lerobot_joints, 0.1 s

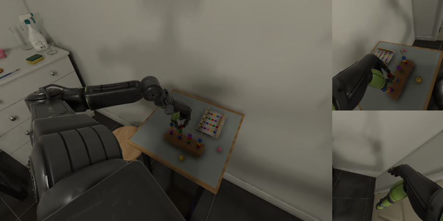R joints 92 60 -58 114 -105 97 -132, 465 -266 394, 0 0 -100, 100 0 0, 96, tips 15 -12 123, 21 106 124, 4 106 125, -13 107 122, -28 104 102. L joints -24 70 14 120 72 -52 10, 381 350 120, -5 -15 -99, -96 26 1, 5, tips 16 -31 124, 16 -59 126, 7 -43 69, -10 -41 61, -21 -40 56. Torso joints 445. Base. Head 51 46. Camera 72 64 635, 43 55 -72, 78 -62 0
{"right_j1.pos": 92.0, "right_j2.pos": 60.1, "right_j3.pos": -58.1, "right_j4.pos": 114.1, "right_j5.pos": -105.0, "right_j6.pos": 97.3, "right_j7.pos": -131.7, "right_grip.pos": 100, "right_thumb_x.pos": 14.9, "right_thumb_y.pos": -12.0, "right_thumb_z.pos": 123.1, "right_index_x.pos": 21.1, "right_index_y.pos": 105.6, "right_index_z.pos": 124.2, "right_middle_x.pos": 4.0, "right_middle_y.pos": 106.3, "right_middle_z.pos": 125.3, "right_ring_x.pos": -12.5, "right_ring_y.pos": 106.7, "right_ring_z.pos": 121.6, "right_little_x.pos": -28.1, "right_little_y.pos": 104.4, "right_little_z.pos": 102.2, "left_j1.pos": -24.2, "left_j2.pos": 70.4, "left_j3.pos": 14.0, "left_j4.pos": 119.9, "left_j5.pos": 71.5, "left_j6.pos": -51.9, "left_j7.pos": 10.4, "left_grip.pos": 6, "left_thumb_x.pos": 16.1, "left_thumb_y.pos": -31.0, "left_thumb_z.pos": 124.1, "left_index_x.pos": 16.0, "left_index_y.pos": -59.5, "left_index_z.pos": 125.6, "left_middle_x.pos": 6.8, "left_middle_y.pos": -43.3, "left_middle_z.pos": 69.0, "left_ring_x.pos": -10.0, "left_ring_y.pos": -41.1, "left_ring_z.pos": 61.5, "left_little_x.pos": -21.4, "left_little_y.pos": -39.9, "left_little_z.pos": 55.6, "t1.pos": 444.8, "forward.pos": 0.0, "left.pos": 0.0, "turn_left.pos": 0.0, "pan.pos": 51.4, "tilt.pos": 45.7}

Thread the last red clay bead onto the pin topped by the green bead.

{"right_j1.pos": 91.9, "right_j2.pos": 60.1, "right_j3.pos": -58.1, "right_j4.pos": 114.1, "right_j5.pos": -104.9, "right_j6.pos": 97.3, "right_j7.pos": -131.7, "right_grip.pos": 100, "right_thumb_x.pos": 14.9, "right_thumb_y.pos": -12.0, "right_thumb_z.pos": 123.1, "right_index_x.pos": 21.1, "right_index_y.pos": 105.6, "right_index_z.pos": 124.3, "right_middle_x.pos": 3.9, "right_middle_y.pos": 106.3, "right_middle_z.pos": 125.3, "right_ring_x.pos": -12.6, "right_ring_y.pos": 106.7, "right_ring_z.pos": 121.6, "right_little_x.pos": -28.2, "right_little_y.pos": 104.3, "right_little_z.pos": 102.2, "left_j1.pos": -23.7, "left_j2.pos": 69.7, "left_j3.pos": 11.8, "left_j4.pos": 119.1, "left_j5.pos": 70.3, "left_j6.pos": -50.4, "left_j7.pos": 9.9, "left_grip.pos": 0, "left_thumb_x.pos": 16.3, "left_thumb_y.pos": -35.9, "left_thumb_z.pos": 123.1, "left_index_x.pos": 16.6, "left_index_y.pos": -55.3, "left_index_z.pos": 124.5, "left_middle_x.pos": 6.8, "left_middle_y.pos": -43.8, "left_middle_z.pos": 67.9, "left_ring_x.pos": -10.0, "left_ring_y.pos": -41.1, "left_ring_z.pos": 59.9, "left_little_x.pos": -21.3, "left_little_y.pos": -40.2, "left_little_z.pos": 54.7, "t1.pos": 444.8, "forward.pos": -0.1, "left.pos": 0.0, "turn_left.pos": 0.0, "pan.pos": 51.3, "tilt.pos": 45.7}
